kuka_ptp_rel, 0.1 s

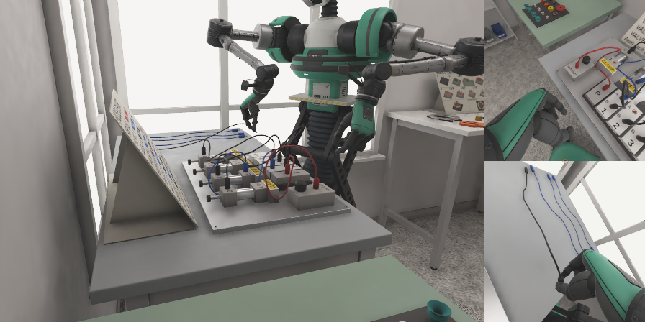R joints 99 28 -118 115 -88 96 -5, 324 -120 99, -13 12 -98, -6 -99 -12, 1, tips 18 37 125, 16 61 127, 6 45 63, -10 41 57, -22 41 52. L joints 14 78 -26 120 64 -64 97, 424 289 118, 2 -59 -81, -61 -65 46, 14, tips 15 -26 125, 15 -68 125, 6 -44 74, -10 -40 66, -22 -39 60. Torso joints 350. Base. Camera 1265 700 365, -70 -65 -31, -68 73 0

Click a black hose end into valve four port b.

R: PTP_REL {A1 0.82, A2 -3.48, A3 -0.32, A4 -0.22, A5 -3.66, A6 -0.71, A7 0.51}
R: GRIP(0.0)
R: SET_thumb({thumb_x -0.1, thumb_y 2.1, thumb_z -1.1})
R: SET_index({index_x 0.2, index_y -1.9, index_z 0.1})
L: PTP_REL {A1 -0.08, A2 -0.33, A3 -0.22, A4 -0.23, A5 -0.35, A6 0.08, A7 -0.06}
L: GRIP(13.7)
SET_torso({t1 2.2})
